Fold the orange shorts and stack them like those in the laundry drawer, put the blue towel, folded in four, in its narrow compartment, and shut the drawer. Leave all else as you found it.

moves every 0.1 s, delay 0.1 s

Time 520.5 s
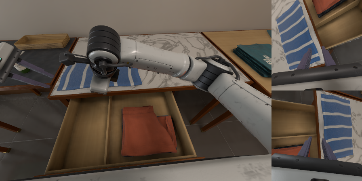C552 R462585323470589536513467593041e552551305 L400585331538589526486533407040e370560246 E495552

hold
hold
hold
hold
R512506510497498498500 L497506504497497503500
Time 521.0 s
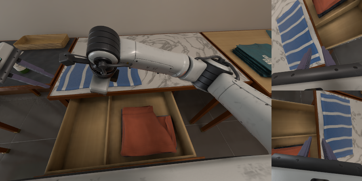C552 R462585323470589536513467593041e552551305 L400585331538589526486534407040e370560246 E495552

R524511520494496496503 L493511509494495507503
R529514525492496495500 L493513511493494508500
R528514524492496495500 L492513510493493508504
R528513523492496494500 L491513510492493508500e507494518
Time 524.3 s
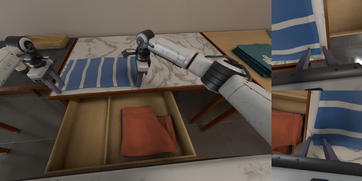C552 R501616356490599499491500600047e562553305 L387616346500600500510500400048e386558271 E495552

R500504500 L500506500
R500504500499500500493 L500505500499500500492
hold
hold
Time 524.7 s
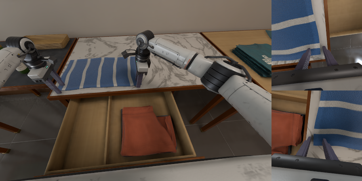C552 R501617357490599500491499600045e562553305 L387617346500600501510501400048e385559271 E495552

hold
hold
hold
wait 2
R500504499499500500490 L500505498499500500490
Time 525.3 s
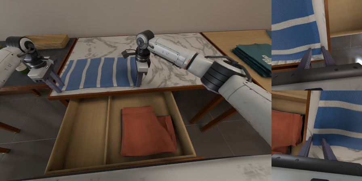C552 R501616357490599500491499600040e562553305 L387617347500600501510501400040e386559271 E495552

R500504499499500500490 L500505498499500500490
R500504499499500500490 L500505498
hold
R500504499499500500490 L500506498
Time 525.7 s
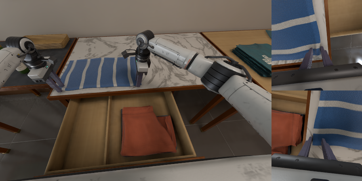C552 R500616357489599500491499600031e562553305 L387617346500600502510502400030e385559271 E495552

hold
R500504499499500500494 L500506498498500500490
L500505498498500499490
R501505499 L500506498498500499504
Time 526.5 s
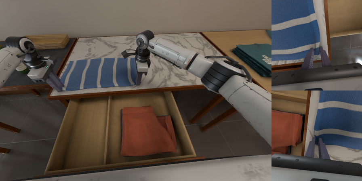C552 R500616357490599500491499600014e562553305 L388617346500600501510501400025e385559271 E495552

R500505499499500500500
hold
R501504500
R501504500499500500492 L500506499498500500493
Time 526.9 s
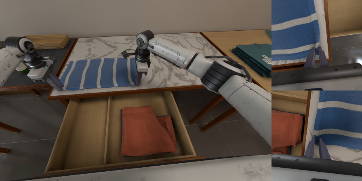C552 R500616357489599500491499600017e562553305 L388617346501600502510502400015e385559271 E495552

L500505499498500500493
hold
hold
R501505499499500499500
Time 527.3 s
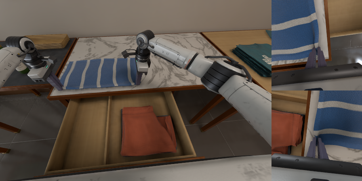C552 R500616357489599500491499600009e562553305 L388617346500600501510501400008e386559271 E495552

hold
L500505498499500500505
hold
hold
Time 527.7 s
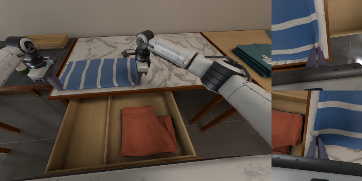C552 R500616357489599500490499600009e562553305 L388617346500600501509501400007e386559271 E495552

L499505500499500500497
L499505500
L499505500499500500496
hold
R501504499
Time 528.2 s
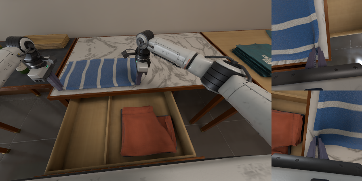C552 R500616357489599500490499600009e562553305 L388617346500600501509501400008e386559271 E495552

hold
hold
hold
R500504499499500500495
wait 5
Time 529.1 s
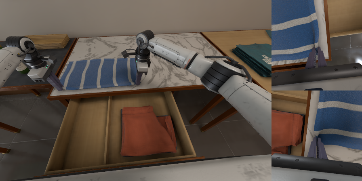C552 R500616357489599500490499600005e562553305 L388617346500600501509501400008e386558272 E495552

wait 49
L500501501500500500500
hold
L500502500500500500495
hold
L500501500
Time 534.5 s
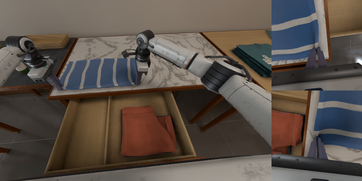C552 R500616357489599500490499600005e562553305 L388616346500600501509501400008e386558271 E495552

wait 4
L500501500500500500510
L500501500500500500508
hold
hold
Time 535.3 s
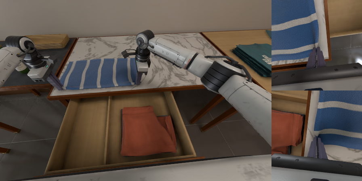C552 R500616357489599500490499600005e562553305 L388616346500600501509501400005e385558271 E495552

hold
hold
L499501501500500500494
L500501501500500500494
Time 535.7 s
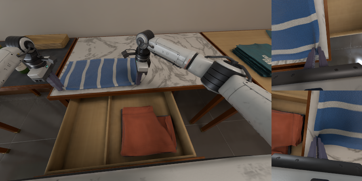C552 R500616357489599500490499600005e562553305 L388616346500600501509501400013e385559271 E495552

hold
hold
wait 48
R501500498 L499499497499500500500
R501495496500500499500 L499496494
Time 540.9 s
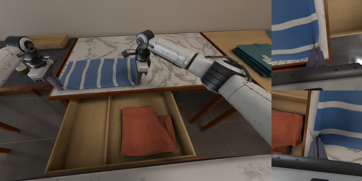C552 R500616356489599500490499600005e562553305 L388616346500600501509501400006e385558271 E495552

R501491495 L499492494
R502489495501500500500 L499490494
R502491491501501500500 L501492491501499501500
R503494486502500500500 L501494486502499501500
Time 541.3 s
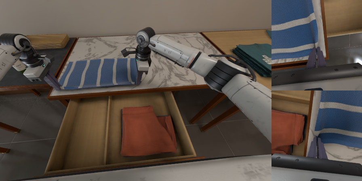C552 R501613354490599501490498600005e564552305 L388613343500600501510501400006e384558269 E495552

R504495484502500500500 L502495484502500500500
R504495484501500500500 L502495484502500500500
R503496484501500500500 L502496484502500500500
R503496484502500500500 L502497484502500500500
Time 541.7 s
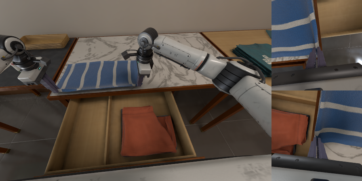C552 R502610347490599504491495599005e571553304 L389611337499600504510505401006e378559262 E495552

R504497481502500500500 L503497481502500500500
R504498479502500500500 L504497478502500500500
R505498478503500500500 L504498477503500500500
R505498477503500500500 L503498478503500500500
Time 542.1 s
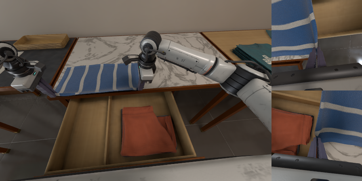C552 R504609339489599508491491599005e577554302 L390609328499600508510508401005e373559253 E495552

R505498477503500500500 L504498477502500500500
R505498478502500500500 L503498478502500500500
R504497481502500500500 L503497481502500500500
R503496484502500500500 L502496484503500500500
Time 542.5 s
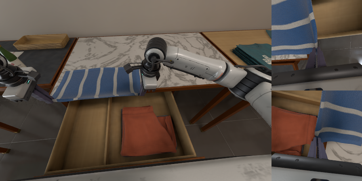C552 R506608329489599512491487599005e583555300 L392608318498599513510513401005e367556242 E495552

R503496486502500500500 L502496486
R502496487502500500500 L502496487502500500500
R502497493 L501497492
R501499498
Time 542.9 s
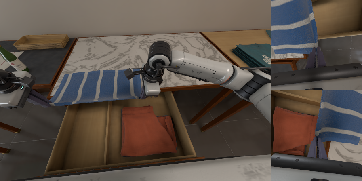C552 R507606323488598516491483598005e586556298 L393607313498599516510516402005e364551234 E495552

hold
hold
L500500500
R500498501 L500498502
R498489510501500500500 L499489510501500501500
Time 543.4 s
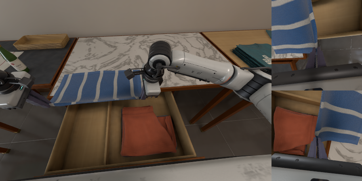C552 R507606323489598515491484598005e586555298 L393606312499599516510516402005e364551233 E495552

R496480519502500500500 L497479519
R495475523502500501500 L497474524502501500500
R495476523502500501500 L497475525502501500500
R497481523502500500500 L498481524502500501500
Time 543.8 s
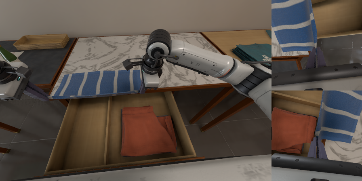C552 R505599330488598517491482598005e584551301 L392599319498598518509518402005e366553240 E495552

R497487523 L498488523
R498491523502500500500 L497491523
R498492523 L497492523502500500500
R498496525502500500500 L498496525
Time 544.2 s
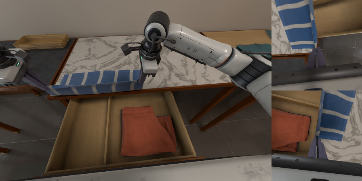C552 R504592340488598519491480598005e580547303 L391592330498598519509519402005e370554251 E495552

R497499528502500500500 L497500527502500501500
R497502529 L497502529502500501500
R497503528502500501500 L497503528
R497507524 L497506525502500500500
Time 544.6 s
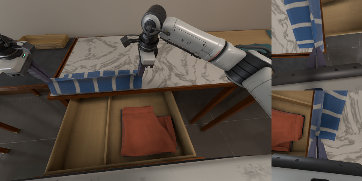C552 R503592351488597520491479597005e576545305 L390592341498598521509521403005e374554259 E495552

R498511521502500500500 L498511521e511506513
R498513520502500500500 L498513519502500501500
R498513519 L498513519
R499513519 L498512519
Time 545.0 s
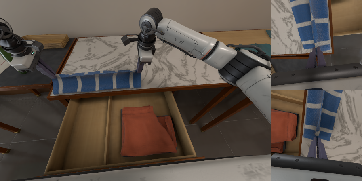C552 R502596361488597522491477597005e572545305 L389596351498597523509523403005e379555266 E495552

R498513518502500500500 L498513519
R498514517 L498515517501500500500
R498516515 L498516514
R498517514 L498516513
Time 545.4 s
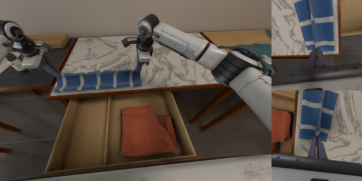C552 R501602369488597523490476597005e567546306 L388602359498597523509523403005e384555271 E495552

R498517513 L499516514
R499516513 L498517514
R498515513 L498516513
R499509508 L499509508
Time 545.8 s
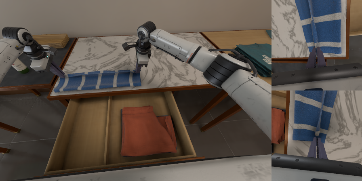C552 R500609375487597523490476597005e562548306 L388609365498597523509523403005e388556275 E495552

R500503503
hold
hold
R499500501500500500510 L500501501500500500503
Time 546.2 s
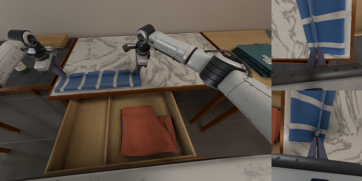C552 R500611377487596523491476597005e559549306 L387611367497597524509524403005e390556276 E495552

R499501502500500500512 L500501502501500500510
R499500503 L500501503
R498500503500500500510 L500502502500499500511
R498501503 L501501504
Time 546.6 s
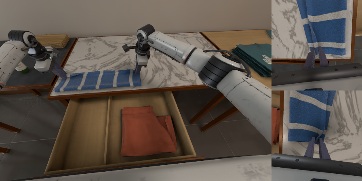C552 R500612378487597523491476597017e559549306 L387612367497597524509524403015e390556276 E495552

R499502504501501500505 L500502505501500500505
R500502505 L499502505
R500502506502500500500 L499502505502500500500
R499501509 L499501508502500500500
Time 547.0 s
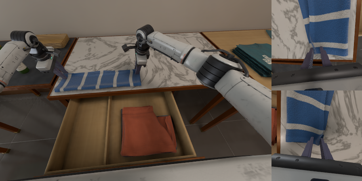C552 R500612379488596524491475596027e557548306 L387613369497597525509525404026e392556278 E495552

R499501511502500501500 L499501511502500500500
R498500512503500501500 L499501513502500500500
R499501513503500500500 L499501513503500501500
R498500514503500500500 L499500513504500501500
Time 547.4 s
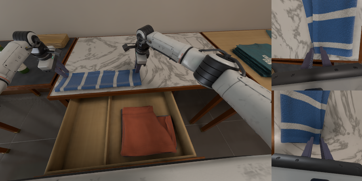C552 R499613384487595527491472596027e554548306 L387613373498596528509528404026e394555280 E495552

R499500514504500500500 L498500514504500501500
R499500515505500501500 L498499515505500500500
R499499514505500501500 L499498515505500500500
R499492510 L499493510
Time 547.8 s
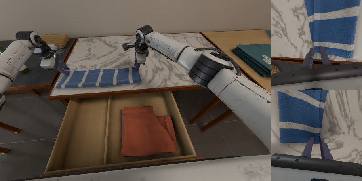C552 R499613390486594532491467594027e550547306 L386613380497594534509534406026e397554282 E495552

R499485505502500500500 L500486505502500501500
R499482502502500500500 L500481502
R500481500502500500503 L500480499501500500503
R500478490500500500500 L502478491
